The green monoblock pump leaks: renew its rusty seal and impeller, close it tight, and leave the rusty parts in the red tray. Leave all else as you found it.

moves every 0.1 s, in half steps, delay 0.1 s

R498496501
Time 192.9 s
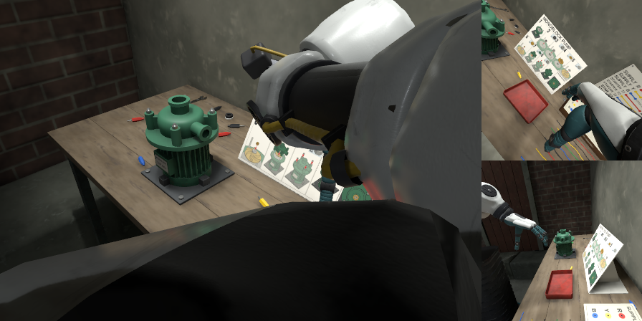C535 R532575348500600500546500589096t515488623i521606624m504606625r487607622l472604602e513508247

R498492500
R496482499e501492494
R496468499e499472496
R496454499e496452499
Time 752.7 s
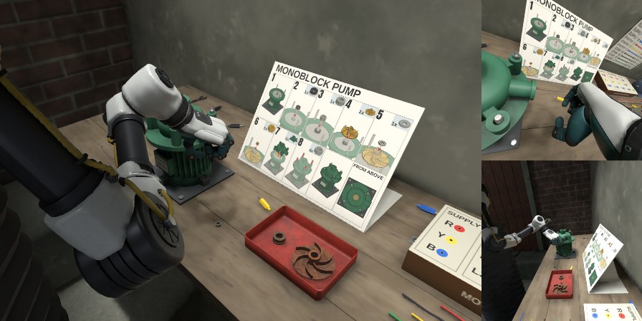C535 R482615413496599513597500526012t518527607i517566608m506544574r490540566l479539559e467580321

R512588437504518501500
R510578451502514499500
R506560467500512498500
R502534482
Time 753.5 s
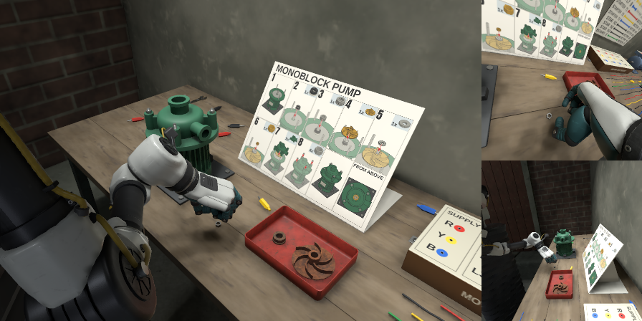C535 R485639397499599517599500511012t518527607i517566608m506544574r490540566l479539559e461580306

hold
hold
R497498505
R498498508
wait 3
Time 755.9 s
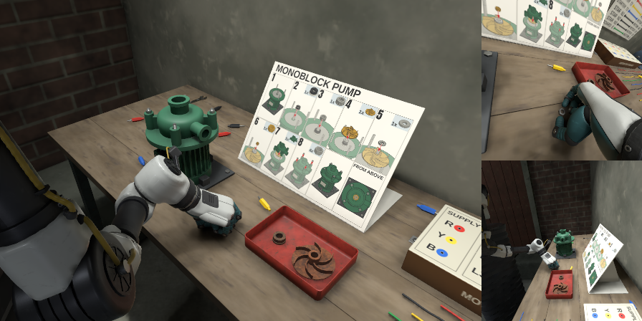C535 R485653400499599517600500509009t518530606i518564608m506544574r490540566l479539559e454585312

Ri500495500
Rt500501500i500495500
Rt500502500i500495500
Rt500501500i500499500
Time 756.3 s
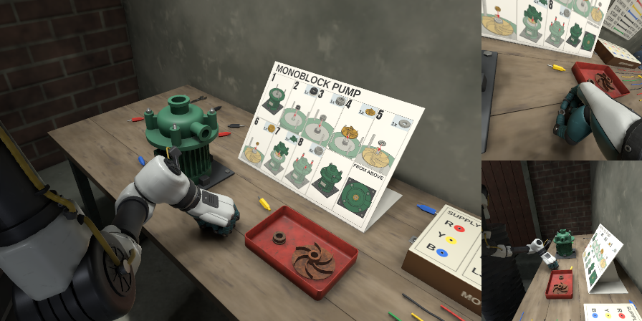C535 R485653400499599517600500509003t518533607i518558608m506544574r490540566l479539559e454585312

Rt500501499i500498499
Rt500503498i501496497m500500497r500500497l500500498
Rt500505497i501494496
Rm500500497r500500497l501500497
Rt500506498i501493497m500500497r500500497
Rm500500497l501501498
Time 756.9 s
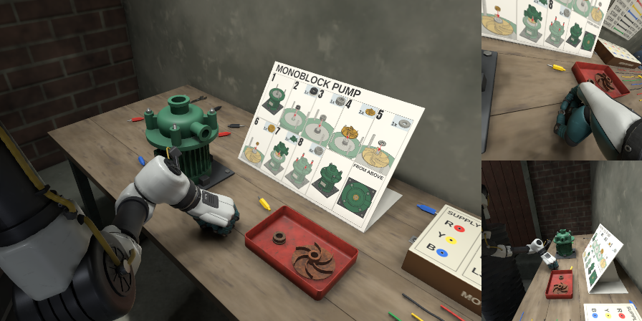C535 R485653400499599517600500509002t518534606i518558608m506544571r490540563l479539557e454585312

Rm500500497r500500497l500500498
Rm500500497l500500498
R498492501m500500497r500501497l500500498
R500480502
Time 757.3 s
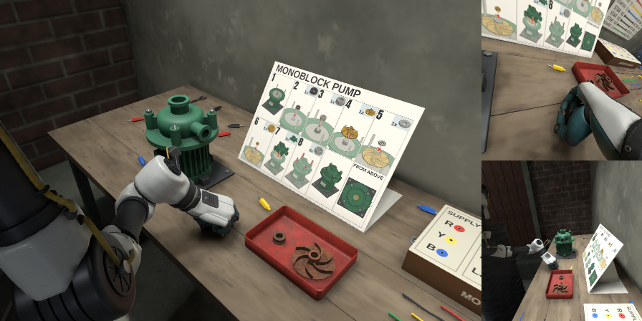C535 R485653400499599517600500509002t518534606i518557608m506544567r490540560l479540554e454585312

R495456503500496500500t501506497m500500497r500501498l500501498
R483432504500486500500
R469412507500476500500
R461404509500470500500m500501499r499501499l500501499
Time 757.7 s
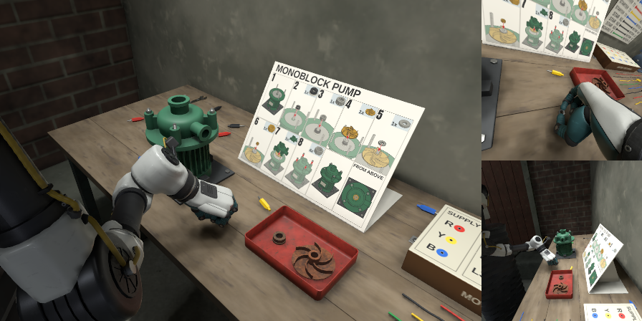C535 R484644401498598517599500513002t518534606i518557608m506544564r490541557l479541552e457583309

R455398516500468500500
R451400523500468500500
R452402529500468500500r500501499
R450406537500466502500
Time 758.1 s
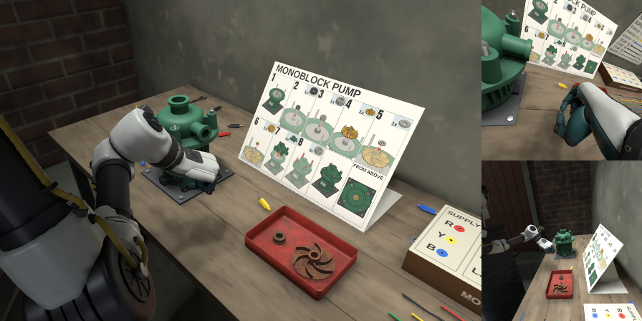C535 R475624404494598517594499535002t518534606i518557608m506545563r490542556l478541551e462580306

R448410545498462500500
R450416553498454500500
R457430557500446500500
R468446556500438500500
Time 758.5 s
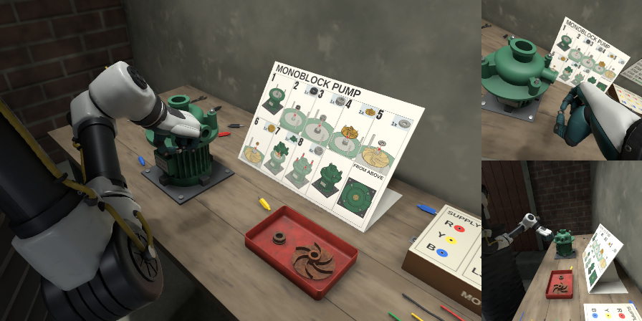C535 R464605412490599514580500560002t518534606i518557608m506545563r490543556l478542551e462581315

R477466550500432502500
R485478544500432502500
R493488537501432502500
R496494534501432502500
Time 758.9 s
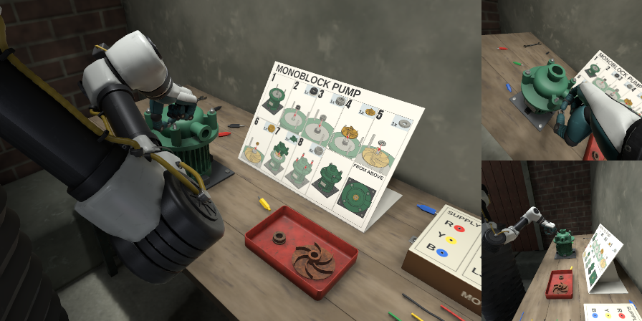C535 R459597422485599507543500590002t518534606i518557608m506545563r490543556l478542551e481570323

R497500530500434502500
R499504529500434500500
R504506526502434500500
R506506524501434502500
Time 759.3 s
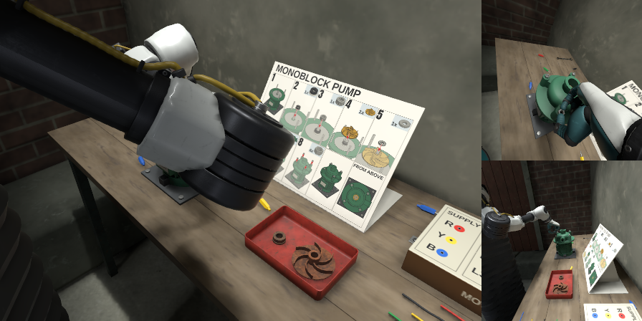C535 R459597428483599498495501600002t518534606i518557608m506545563r490543556l478542551e497551329

R507506520500442502500
R504504516500456502500
R502502507502472500500
R500498502
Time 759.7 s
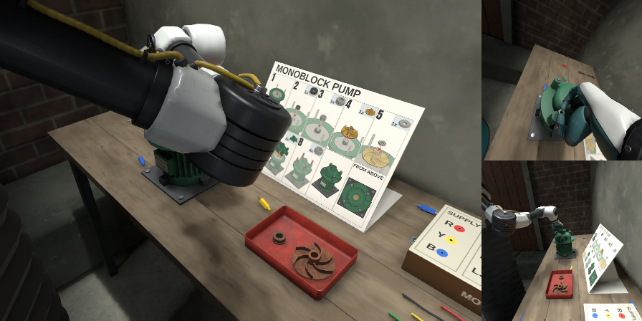C535 R460598432484598492455500589002t518534606i518557608m506545563r490543556l478542551e496551337

hold
hold
hold
hold
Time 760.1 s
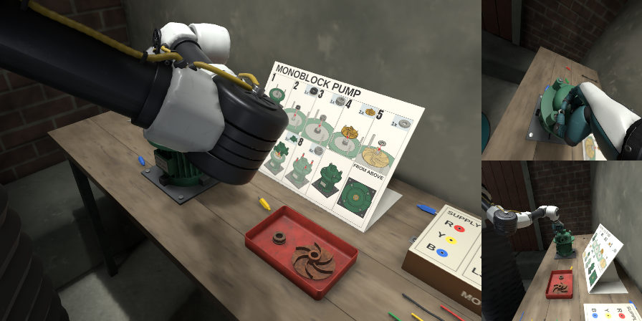C535 R460598432485598492450499587002t518534606i518557608m506545563r490543556l478542551e496551337

hold
R498498500
R499498498
hold
R496498499
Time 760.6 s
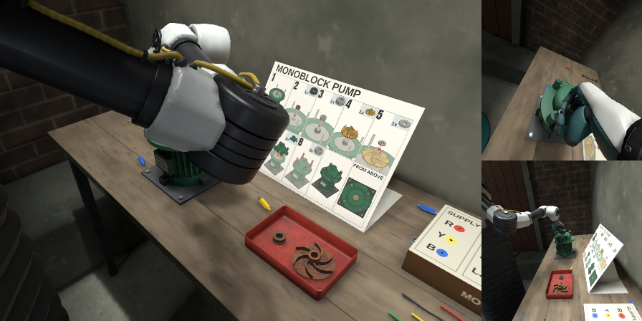C535 R461598432485598492450500587002t518534606i518557608m506545563r490543556l478542551e496550337

hold
hold
hold
hold
hold
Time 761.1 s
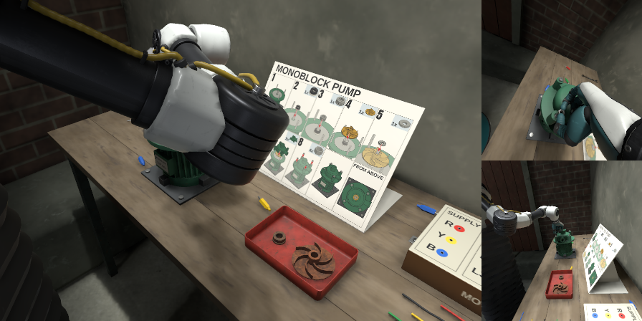C535 R460598432485598492450499587002t518534606i518557608m506545563r490543556l478542551e496551337

hold
R498506500
R498512500498498500500
R498514500
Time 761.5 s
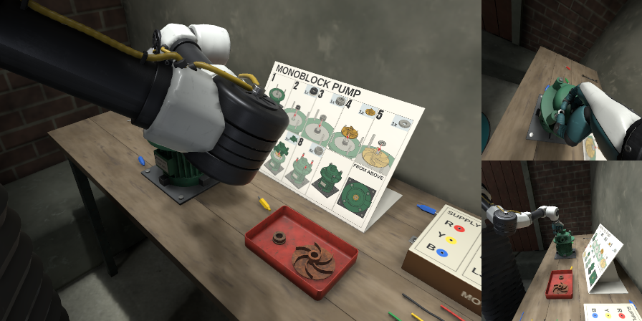C535 R461599432485598492450499587002t518534606i518557608m506545563r490543556l478542551e496551337

R498510500
R498506500
hold
hold
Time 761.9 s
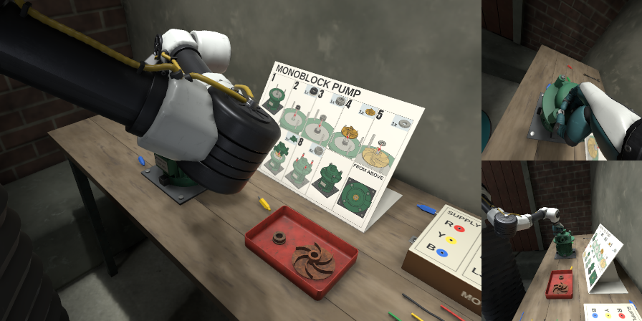C535 R461602432485598491450500586002t518534606i518557608m506545563r490543556l478542551e494554337

hold
R498502500t500508496i502491494
R498508500502504499500
R498508500508524492500
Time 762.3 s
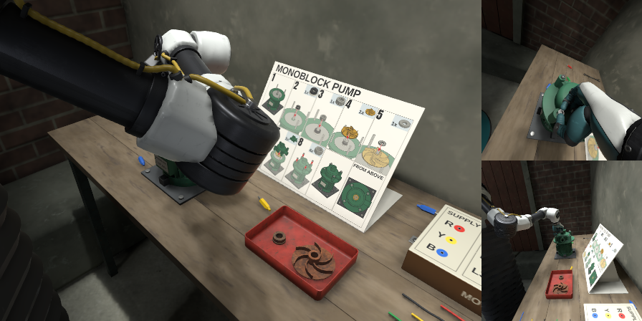C535 R461602432485598491450500586002t518534606i518557608m506545563r490543556l478542551e494554337

R497504497514542485500t500509496i502489494
R497504497515556483500
R497504497512564486500
R497502497511568488500
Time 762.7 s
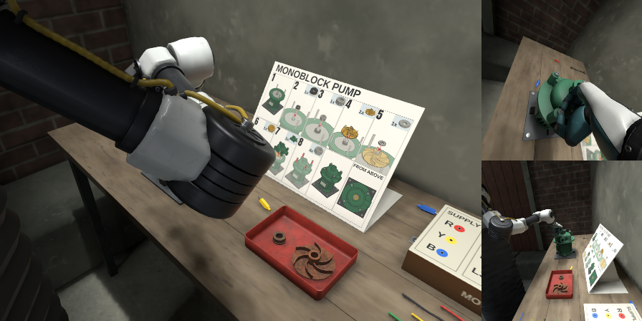C535 R461603432493600502474496596002t518534606i518557608m506545563r490543556l478542551e491559330

R499502498506580493500
R499502498501596502500
R498502500500604506500
R498502500500606508500
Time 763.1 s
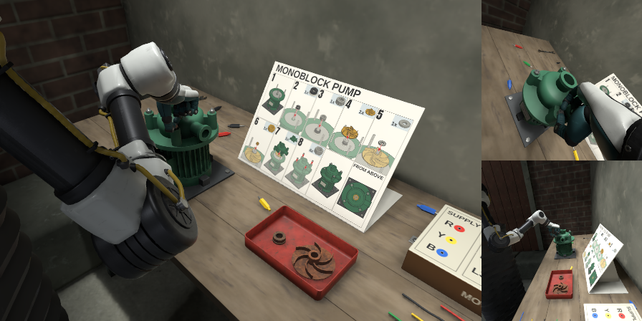C535 R461602432500600509531492595002t518534606i518557609m506545563r490543556l478542551e466581328

R497502497500606508500
R497502497498604508500
R496502499498594508500
R496502499499576506500t500507497i502491495
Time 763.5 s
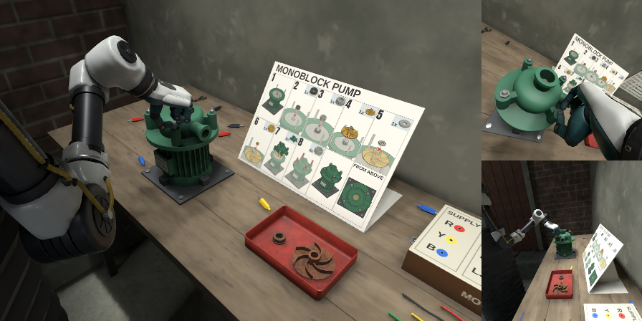C535 R461602431500600509588496546002t518534606i518557608m506545563r490543556l478542551e438588342

R496502499500528502500t501503499i501496498
R498502501499474498500t500499500i500501500
R500502502500428494500t500497500i499503500
R500500500500398492500t500495500i499505500
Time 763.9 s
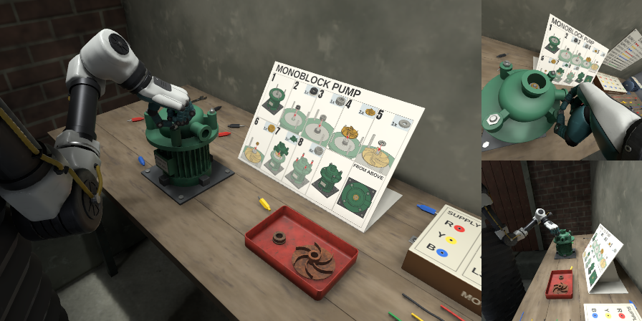C535 R461603431500600509597498526002t517533606i519557608m506545563r490543556l478542551e434588347

R500498500500382490500t500494501i499507500m500499504r500500503l500499501
R500496502500380490500t500496500m500499506r500499504l501498505
R498496501500384490500t500501500i500502500m500500507r500498507l500499504
R494494500500388492500t500502500i500498500m500500508l501499507
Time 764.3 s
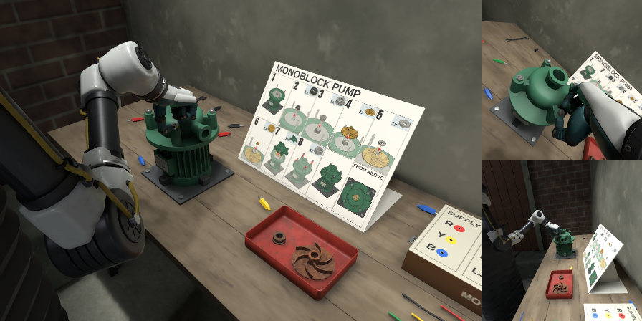C535 R461603432501600508549493587012t517527607i517565608m506544566r490542558l478540553e456585331

R491494502500396494500t500505500i501494500r500499506
R493496502501404494500t500505500
R493496502501412494500i501494500r500500502
R496496501501420496500i500499500
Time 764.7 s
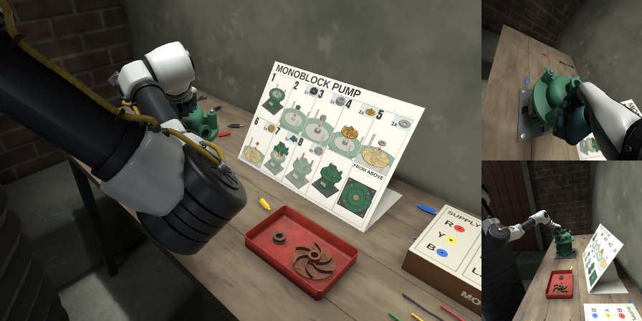C535 R461603432501600508475492597005t517532607i518560608m506544574r490540566l479539560e487564328

R495494503501436496500t500499500i500499499
R498496501500482500500t500501498i500496497m500500499r500500499l500500499
R498496500499530504500t501504497i501492496m500500497r500500497l500500497
R499498498500564506500t501506496i502493496
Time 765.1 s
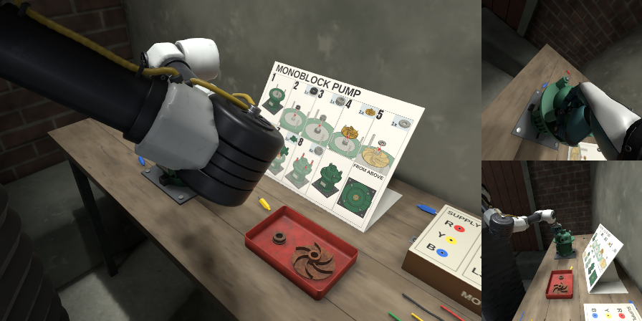C535 R461603432501600509439493579004t517532606i518558608m506544574r490540566l479539560e494554332

R499498498500580506500t501506497i502492496m500500497r500500497l501500497
R497498497500590508500m500500497r500500497l501501497
R497498497502598509500i501491495m500500497
R497498497502606509500m500500497r500500497l500500498
